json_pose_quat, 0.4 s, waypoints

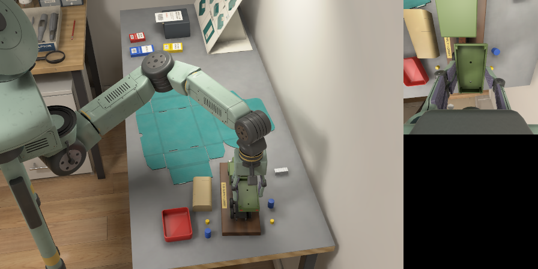R 658 -295 103, -1 -1 -100, 88 -47 0, 57. Base. Camera 145 -1025 1183, 33 64 -69, 88 -47 -2
{"arm": {"position": [0.658, -0.295, 0.103], "rotation": [0.002, 0.857, 0.515, -0.004], "gripper": 0.057}, "base": [0.000, 0.000, 0.000]}

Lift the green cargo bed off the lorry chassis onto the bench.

{"arm": {"position": [0.739, -0.361, 0.071], "rotation": [0.002, 0.857, 0.515, -0.002], "gripper": 0.051}}
